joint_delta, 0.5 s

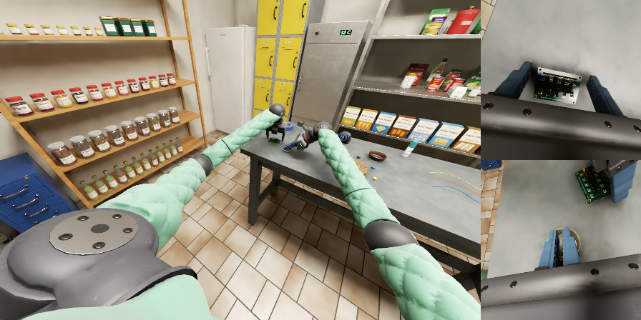R joints 62 -7 -44 54 75 -77 125, 925 316 824, -10 73 -67, 99 13 0, 8. L joints 56 36 -37 76 -139 93 33, 1001 425 821, 35 9 -93, 26 -96 0, 86. Torso joints 548. Camera 136 58 1321, 64 48 -60, 60 -80 0

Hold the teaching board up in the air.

R500503490498508507497501 L498500499499499496500500
